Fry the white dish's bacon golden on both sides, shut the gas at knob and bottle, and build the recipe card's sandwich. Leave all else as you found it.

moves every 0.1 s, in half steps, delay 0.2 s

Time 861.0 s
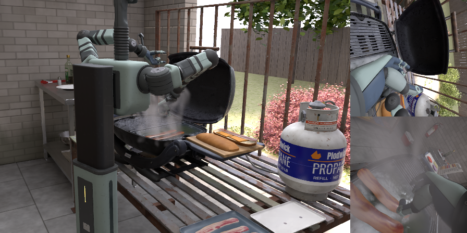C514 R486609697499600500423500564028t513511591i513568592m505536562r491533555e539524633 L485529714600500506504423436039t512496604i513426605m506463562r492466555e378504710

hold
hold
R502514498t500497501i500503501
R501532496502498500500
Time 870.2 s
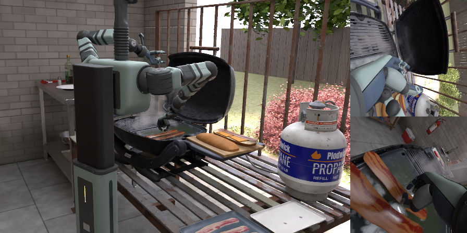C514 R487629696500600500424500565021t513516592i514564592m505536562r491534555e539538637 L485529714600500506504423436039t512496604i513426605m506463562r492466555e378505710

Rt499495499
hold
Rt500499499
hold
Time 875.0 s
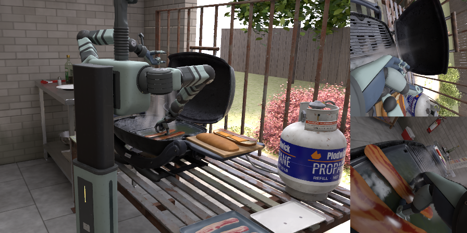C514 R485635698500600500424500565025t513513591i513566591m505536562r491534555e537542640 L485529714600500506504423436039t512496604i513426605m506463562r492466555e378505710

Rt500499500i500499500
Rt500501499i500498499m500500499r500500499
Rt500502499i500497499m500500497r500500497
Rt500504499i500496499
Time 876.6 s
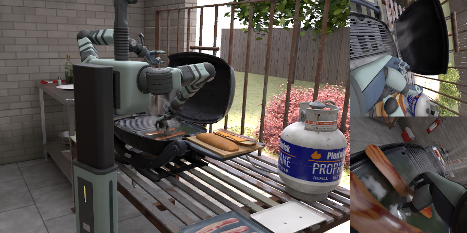C514 R485631698500600500424500565020t513517590i514561591m505537554r491535548e538539639 L485529714600500506503423436039t512496604i513426605m506463562r492466555e378505710

hold
hold
hold
R499494496
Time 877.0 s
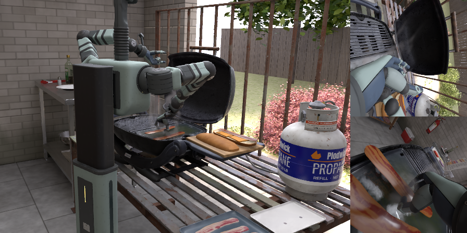C514 R485630698500600500424500565019t513517590i514560591m505537554r491535548e538538639 L485529714600500506504423436039t512496604i513426605m506463562r492466555e378505710

R499488496
R502488498
R502490498
R500490498
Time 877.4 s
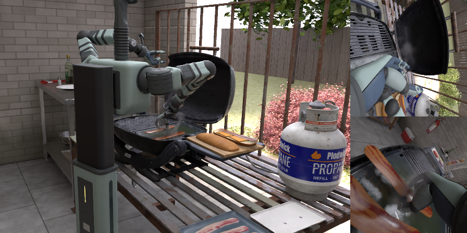C514 R485628698500600500424500565019t513517590i514560591m505537554r491535548e538536638 L485529714600500506504423436039t512496604i513426605m506463562r492466555e378505710

R500490498t500505499
hold
hold
hold
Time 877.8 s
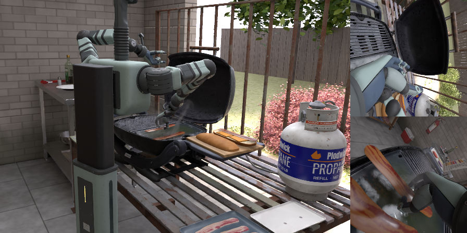C514 R485627698500600500424500565018t513518590i514560591m505537554r491535548e538535638 L485529714600500506504423436039t512496604i513426605m506463562r492466555e378505710

R502490498
R502478498
R499462496
R499448496
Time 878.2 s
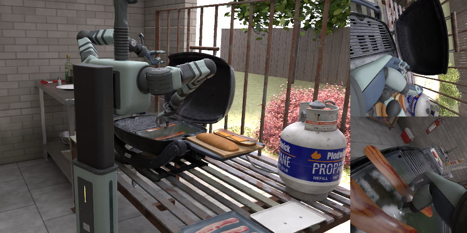C514 R485624698500600500424500565018t513518590i514560591m505537554r491535548e538534638 L485529714600500506504423436039t512496604i513426605m506463562r492466555e378505710

R502426498
R505408495500504500500e508446472
R523414482500514500500
R544434470500526500500
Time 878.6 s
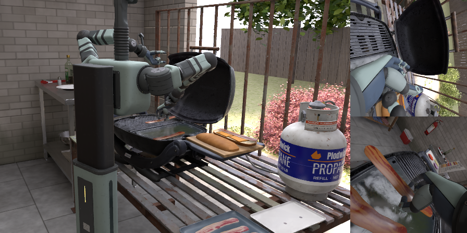C514 R486607697500600500426500567018t513518590i514560591m505537554r491535548e539524633 L485529715600500506503423436039t512496604i513426605m506463562r492466555e378505710

R556462462500534500500
R560484459500536500500
R560496459498536500500
R560500461500536500500
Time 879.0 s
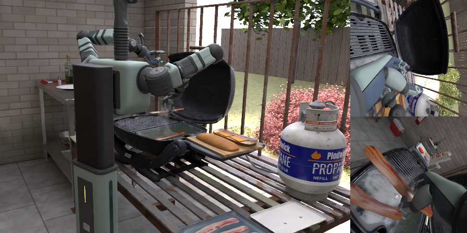C514 R497600690500600500442500582018t513518590i514560591m505537554r491535548e545516621 L485529714600500506503423436039t512496604i513426605m506463562r492466555e378505710

R558500462500536500500
R558498462500536500500e523504445
R558500460500536500500
R560500459500536500500
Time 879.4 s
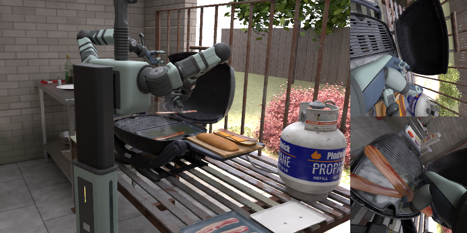C514 R511600681500600500470500595018t513518590i514560591m505537554r491535548e551516608 L485529714600500506504423436039t512496604i513426605m506463562r492466555e378505710

R560498461500536500500
R558498462500538498500
R558500462498538498500
R558498462500536500500
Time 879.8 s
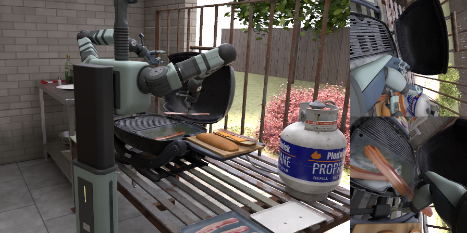C514 R523600674500600500494500600018t513518590i514560591m505537554r491535548e554516597 L485529714600500506504423436039t512496604i513426605m506463562r492466555e378505710

R558498462500536500500e508510452
R558498460500536500500
R558500462500536500500
R558498462500536498500
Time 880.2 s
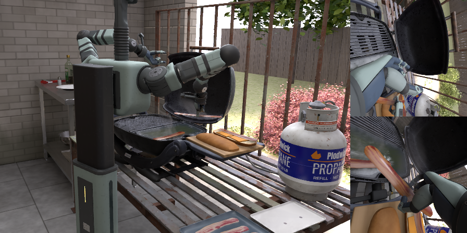C514 R536600666499600500522500598018t513518590i514560591m505537554r491535548e555518586 L485529714600500506504423436039t512496604i513426605m506463562r492466555e378505710

R558498462498538498500t501504499i500495498
R558498462500538500500
R558498462500536500500
R558500460500536498500
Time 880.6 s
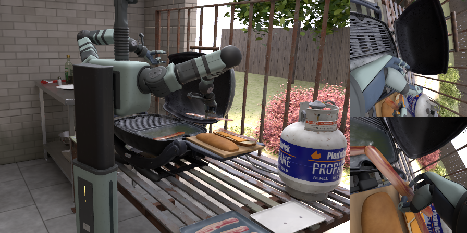C514 R549600658500600500548500588018t514518590i514560591m505537554r491535548e555518578 L485529714600500506504423436039t512496604i513426605m506463562r492466555e378505710

R558498462500536498500
R558498462500536500500
R556498462500536500500e501512482
R553500465500534498500
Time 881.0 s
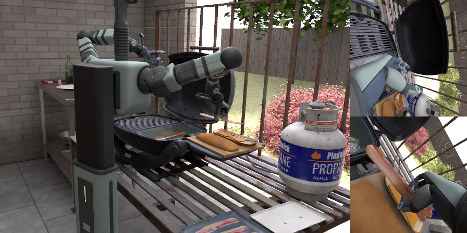C514 R562600650500600500570500571017t514518591i514560591m505537554r491535548e555520572 L485529714600500506504423436039t512496604i513426605m506463562r492466555e378505710

R544498470500528498500
R531498479498520500500
R514498489500510500500
hold
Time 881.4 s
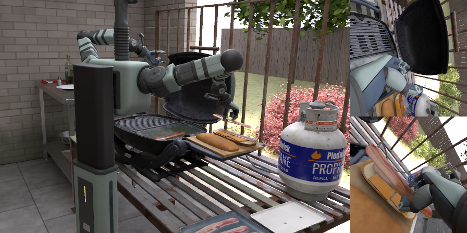C514 R572600643500600500584500555017t514518590i514559591m505537554r491535548e555521570 L485529714600500506504423436039t512496604i513426605m506463562r492466555e378505710

hold
hold
hold
R496498501
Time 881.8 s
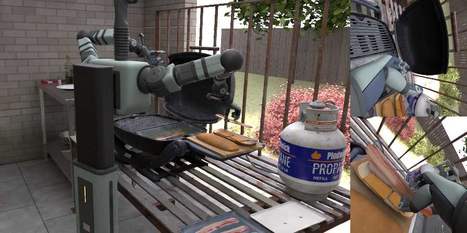C514 R573600643500600500584500554017t514518590i514559591m505537554r491535548e555521570 L485529714600500506504423436039t512496604i513426605m506463562r492466555e378505710

hold
hold
hold
R495522497500496500500
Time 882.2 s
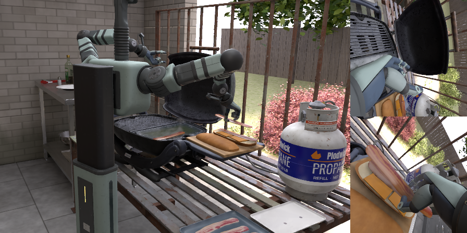C514 R572600643500600500584500554017t514518590i514559591m505537554r491535548e555521570 L485529714600500506504423436039t512496604i513426605m506463562r492466555e378505710

R495544495500494500500
R495554497500494500500
R498550498500496500500
R498540498
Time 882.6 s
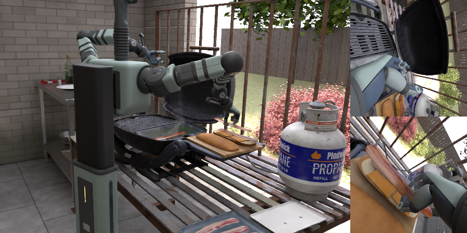C514 R572608643500600500582500557017t514518590i514559591m505537554r491535548e556524570 L485529714600500506504423436039t512496604i513426605m506463562r492466555e378505710

R498532498500498500500
R496526499
R498522498
R500514498
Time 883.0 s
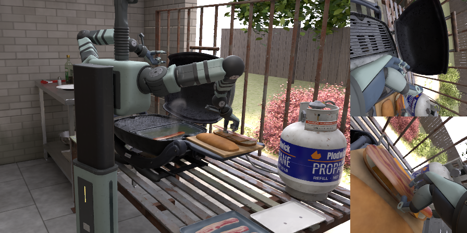C514 R572616643500600500581500558017t514518590i514559591m505537554r491535548e557528572 L485529714600500506504423436039t512496604i513426605m506463562r492466555e378505710

hold
hold
hold
Rt500502500i500498500
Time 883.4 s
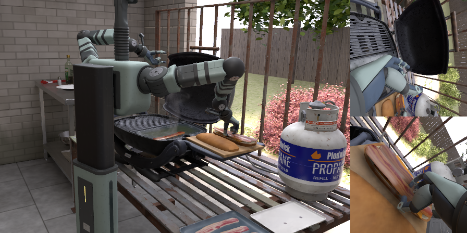C514 R572618643500600500582500558017t514518590i514559591m505537554r491535548e557529573 L485529714600500506504423436039t512496604i513426605m506463562r492466555e378505710

Rt499500500i500499500
R498498498t500499500i500501500
hold
Rt500498500i500501500
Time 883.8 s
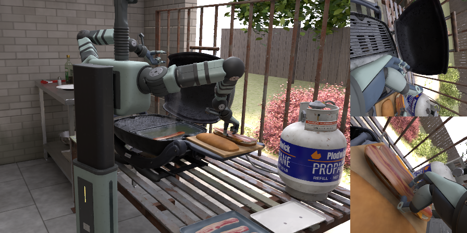C514 R572618643500600500582500558019t514518591i514561592m505537554r491535548e557529573 L485529714600500506504423436039t512496604i513426605m506463562r492466555e378505710

Ri500501500
Rt499494500i499505500
Rt498492499i499508499m500499504r500499503
Rt498494500i499507500m500499506r500499505
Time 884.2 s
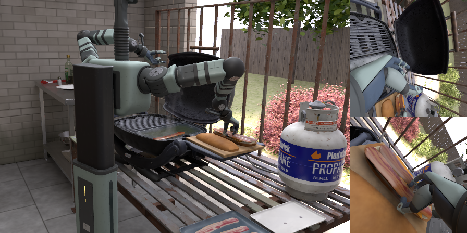C514 R572618643500600500582500558022t514515591i514562592m505537554r491535548e557529573 L485529714600500506504423436039t512496604i513426605m506463562r492466555e378505710

Rt500497500m500499506
Ri500501500m500500504r500499504
Rt501500500m500500503
Rr500500502
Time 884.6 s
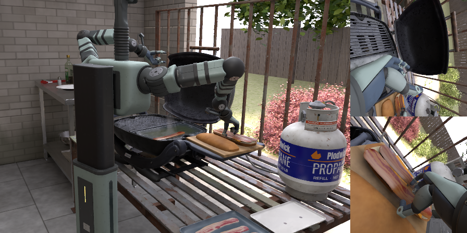C514 R572618643500600500582500558030t513509591i513569591m505536561r491534554e557528573 L485529714600500506504423436039t512496604i513426605m506463562r492466555e378505710

hold
hold
R498478500
R495458505500498500500
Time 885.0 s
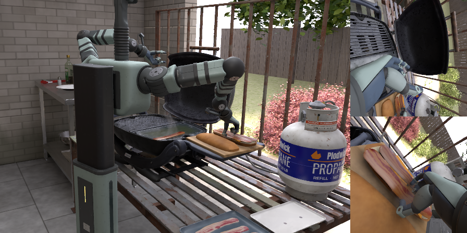C514 R572618643500600500582501558030t513509591i513569591m505536562r491534555e557528573 L485529714600500506504423436039t512496604i513426605m506463562r492466555e378505710

R481458530500488500500
R467468558500476500500
R458478578500466498500e502484559
R454486587502464500500
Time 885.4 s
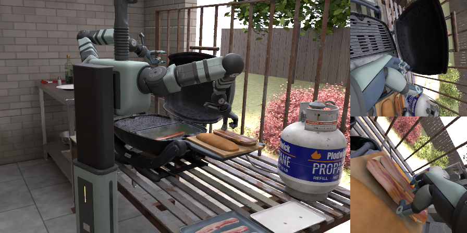C514 R568610649500600500576500565030t513509591i513569591m505536562r491534555e557523576 L485529714600500506504423436039t512496604i513426605m506463562r492466555e378505710

R452490589502464500500
R452488587502462500500
R451488585502462500500
R452488587502462500500
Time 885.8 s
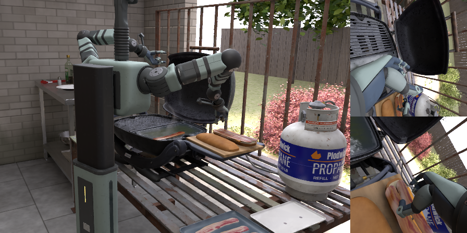C514 R559608668500600500555500584030t513509591i513569591m505536562r491534555e556521591 L485529714600500506504423436039t512496604i513426605m506463562r492466555e378505710

R452490587502462500500
R454490587502464500500e487506567
R456488587502464500500e485510565
R457490580502466500500
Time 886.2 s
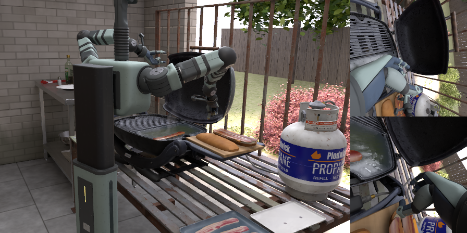C514 R549606688501600501529499596030t513509591i513569591m505536562r491534555e553520606 L485529714600500506504423436039t512496604i513426605m506463562r492466555e378505710

R464492563502472500500
R473492543502480500500
R485494521500490500500
R497498505
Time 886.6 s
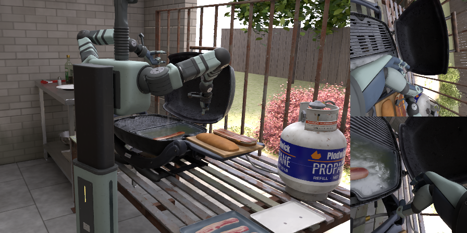C514 R540604703500600502507498600030t513509591i513569591m505536562r491534555e549521617 L485529714600500506504423436039t512496604i513426605m506463562r492466555e378504710

hold
hold
hold
hold
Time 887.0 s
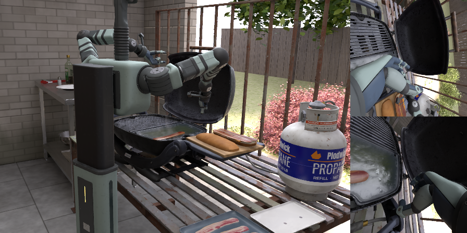C514 R541604704500600501507499600030t513509591i513569591m505536562r491534555e549521618 L485529714600500506504423436039t512496604i513426605m506463562r492466555e378505710

hold
R501498496
hold
hold
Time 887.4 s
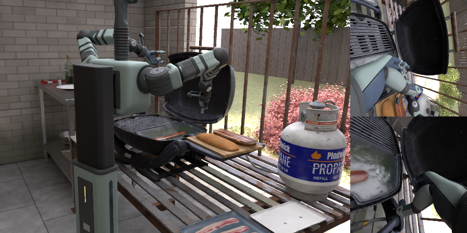C514 R541604703500600501507499600030t513509591i513569591m505536562r491534555e549521618 L485529714600500506504423436039t512496604i513426605m506463562r492466555e378505710

hold
B501502503
B505506510
B510513522
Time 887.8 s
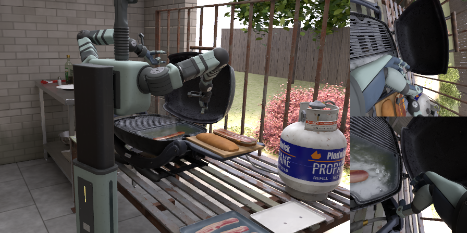C514 R540604704500600502507498600030t513509591i513569591m505536562r491534555e549521618 L485529715600500506504423436039t512496604i513426605m506463562r492466555e377505710

B515520534
R495502507 B519527544
B523533553
B526538562
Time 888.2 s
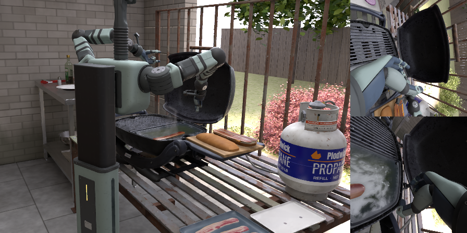C514 R529604723500600502498498600030t513509591i513569591m505536562r491534555e544521639 L473529728599500515510423437039t512496604i513426605m506463562r492466555e365505714

B528542568
B530545572
B531547576
B531548578
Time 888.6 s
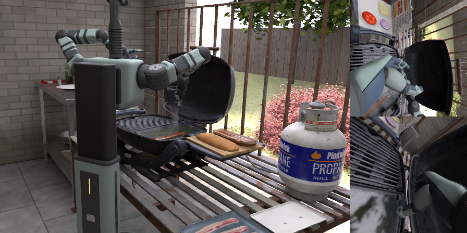C514 R491604765500600501475498597030t513509591i513569591m505536562r491534555e529521680 L435529757593500538524423441039t512496604i513426605m506463562r492466555e338505718

B531548578
B531546575
B529543571
B527540566
